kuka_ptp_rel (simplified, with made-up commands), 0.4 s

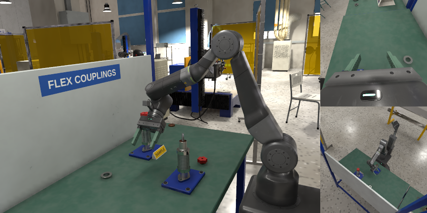R joints -4 33 80 53 73 75, 548 163 183, 0 77 -64, 100 0 0, 78. Torso joints 392. Base. Camera 11 912 580, 50 -83 -26, -86 -50 -5

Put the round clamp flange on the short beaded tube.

PTP_REL {A1 -0.51, A2 14.82, A3 -15.44, A4 -0.05, A5 -0.02, A6 0.80}
